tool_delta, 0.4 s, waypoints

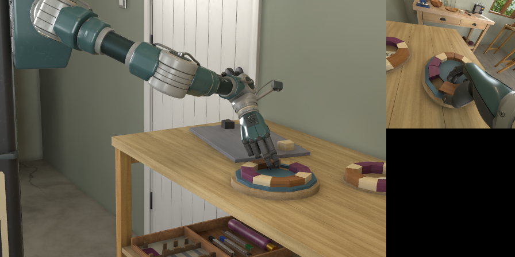R 223 521 1663, 39 92 -2, -3 -1 -100, 41, tips 15 19 124, 24 75 126, 6 76 125, -10 40 65, -22 39 59. Base. Camera 565, 0 25 97, 100 -2 0

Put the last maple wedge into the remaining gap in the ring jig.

R509497480500500499501t500499500i500500500m500500500r500500500l500500500 B500500500
